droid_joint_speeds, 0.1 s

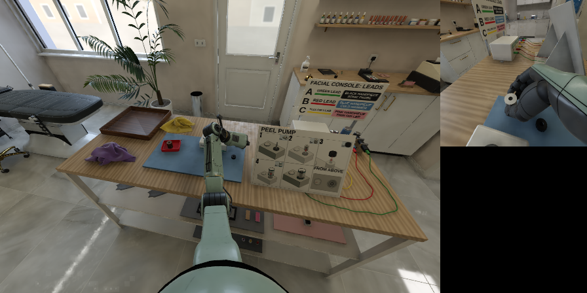R joints -6 45 67 -45 -87 111, 853 -79 78, 61 -10 -79, -17 -98 0, 26, tips 19 32 149, 31 76 151, 8 76 150, -14 49 73. Torso joints 553. Camera 114 4 691, 75 3 -66, 4 -100 0

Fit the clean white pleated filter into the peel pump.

[0.09, -0.10, 0.60, 0.41, 0.07, -0.84, 0.91, 0.000, 0.011, -0.001, 0.000, 0.000, 0.000, 0.000, 0.000, 0.000, 0.000, 0.000, -0.010, 0.000]
